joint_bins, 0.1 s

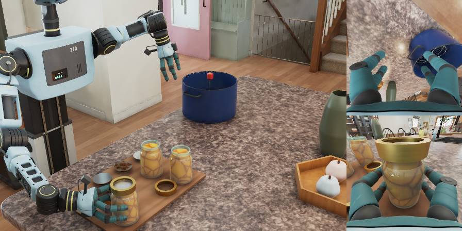R joints 31 22 -6 50 108 -54 -4, 676 -245 66, 71 69 -14, 70 -72 0, 71, tips 19 -44 131, 19 42 132, -19 43 132, -19 -44 131. L joints 140 80 -120 130 -87 101 165, 385 338 259, 18 19 -96, -49 87 8, 77, tips 19 47 131, 19 -47 131, -19 -47 131, -19 47 131. Torso joints 794. Base. Camera 1426 -877 808, -59 69 -42, 76 64 -2

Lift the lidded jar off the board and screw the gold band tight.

121 133 127 147 125 131 141 127 128 128 128 128 128 128 128 128 128 128 128 128 124 113 132 128 137 121 131 177 128 128 128 128 128 128 128 128 128 128 128 128 128 128 128 128
